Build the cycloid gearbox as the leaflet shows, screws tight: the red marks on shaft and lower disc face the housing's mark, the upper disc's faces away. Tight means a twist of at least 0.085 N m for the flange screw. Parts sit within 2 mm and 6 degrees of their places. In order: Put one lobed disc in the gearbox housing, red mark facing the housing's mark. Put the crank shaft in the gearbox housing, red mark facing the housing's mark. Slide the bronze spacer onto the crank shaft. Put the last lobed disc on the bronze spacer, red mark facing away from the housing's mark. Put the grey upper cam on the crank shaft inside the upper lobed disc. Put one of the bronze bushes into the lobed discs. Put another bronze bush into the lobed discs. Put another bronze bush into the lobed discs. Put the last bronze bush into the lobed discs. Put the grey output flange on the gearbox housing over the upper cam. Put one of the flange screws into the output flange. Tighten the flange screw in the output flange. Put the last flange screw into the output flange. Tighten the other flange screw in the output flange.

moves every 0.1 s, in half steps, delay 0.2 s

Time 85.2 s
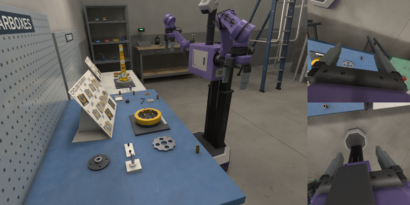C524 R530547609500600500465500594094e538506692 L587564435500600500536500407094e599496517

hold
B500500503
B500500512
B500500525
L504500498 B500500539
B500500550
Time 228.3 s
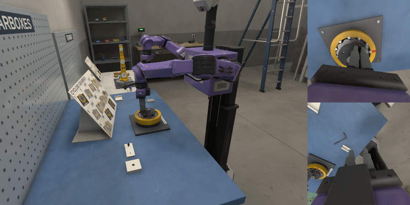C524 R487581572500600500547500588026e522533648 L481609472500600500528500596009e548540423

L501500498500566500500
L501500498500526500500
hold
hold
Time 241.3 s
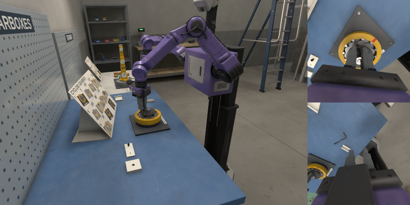C524 R487581572500600500547500588026e522533648 L481608472500600500571500571018e549504479

hold
hold
L500500500500500500483
hold
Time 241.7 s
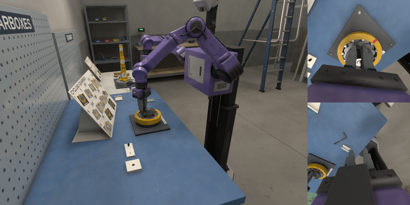C524 R487581572500600500547500588026e522533648 L481609472500600500571500570018e549504479

hold
hold
L500500500500508500500
L500500500500546500500
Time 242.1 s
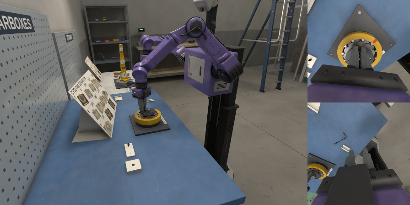C524 R487581572500600500547500588026e522533648 L481609472500600500571500571009e549504479

L501500498500592500500
L501500498500624500500
L501500498500634500500e501500433
L501500498500636500500
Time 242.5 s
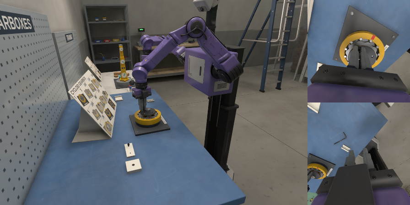C524 R487581572500600500547500588026e522533648 L481609472500600500594500533009e549504474

L501500498500638500500
L501500498501636498500
L501500498501636498500e500518429
L500502497500636500500
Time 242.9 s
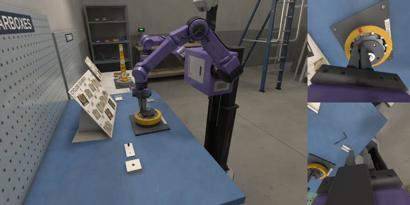C524 R487581572500600500547500588026e523533648 L481609472499600499588500452009e549505462

L500502497500636500500
L500504497500636500500e499532433
L500504497500636500500
L500504497500640500500
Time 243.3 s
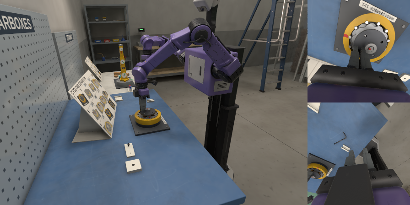C524 R487581572500600500547500588026e523533648 L481609472500600500525500403008e549509451

L500504500500636500500e498540443
L500504500500636500500
L500504500500636500500
L500504500500636500500e497546453
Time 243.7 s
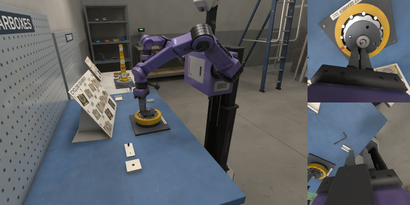C524 R487581572500600500547500588026e522533648 L481609472500600500443500418009e549516440

L500504500500636500500
L500504500500636500500
L501504498500636500500e498546465
L501504496500638500500
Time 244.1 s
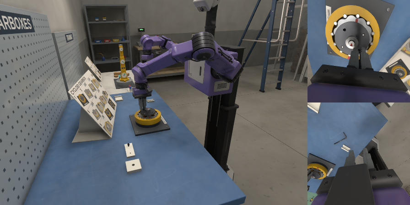C524 R487581572500600500547500588026e523533648 L481609472500600500401500486009e549523433

L500504497500638500500
L501504498498638499500e498546475
L502504501498638499500
L502504501498636499500
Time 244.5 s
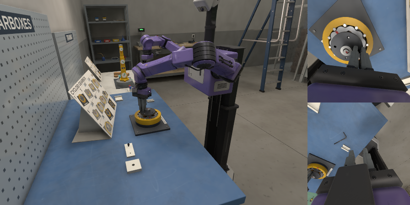C524 R487581572500600500547500588026e523533648 L481609472499600500424500565009e549531428

L503504500500636500500e498546480
L503504500500638500500
L503504500500640500500
L503502500500638497500e499538489
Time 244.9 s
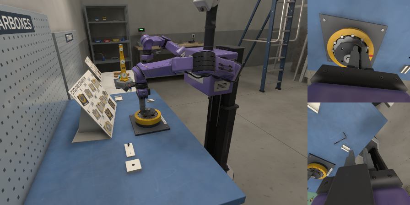C524 R487581572500600500547500588026e523533648 L481609472499600500496500600009e548538424

L503500497498630499500
L501500498498590499500
L501500498500546500500
hold
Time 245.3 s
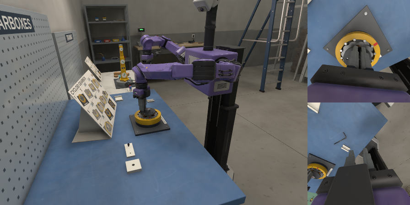C524 R487581572500600500547500588026e523533648 L481609472499600500567501574009e548544422

hold
hold
L500500500500500500510
L500500500500500500508
hold
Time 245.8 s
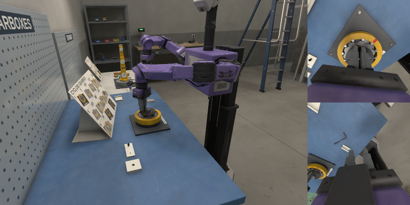C524 R487581572500600500547500588026e522533648 L481609472499600500571500570009e549544422

hold
hold
hold
hold
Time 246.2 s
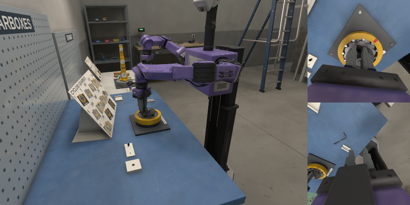C524 R487581572500600500547500588026e522533648 L481609472499600500571501570017e549544422

hold
L500466500
L500438494500496500500
L491438461500480500500e518474491
L482472422500458500500e519494484
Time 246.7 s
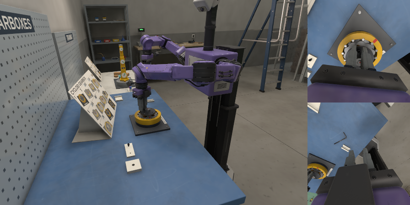C524 R487581572500600500547500588026e522533648 L481606472499600500571501570017e549542422

L473512389501442498500
L468534374501434498511
L469546369500432500500
L469546372500430500500
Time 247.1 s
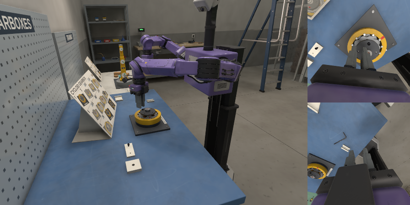C524 R487581572500600500547500588026e523533648 L478602458500600500551500586018e553542419

L469546372499430502500e502526491
L469542372499432502500e495530496
L470538378499438502500
L473530389500444500500
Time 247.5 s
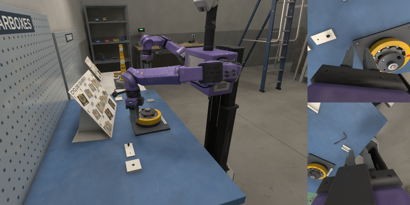C524 R487581572500600500547500588026e523533648 L472610436500600500511500599028e554546417

L478520414499456502500
L485510437497468500500
L491504467497482500500
hold
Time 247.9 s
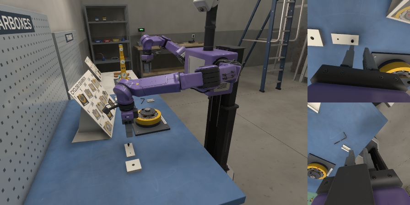C524 R487581572500600500547500588026e522533648 L468615417500600501478499598028e551549419

hold
hold
L497522500
L497544500502498501500
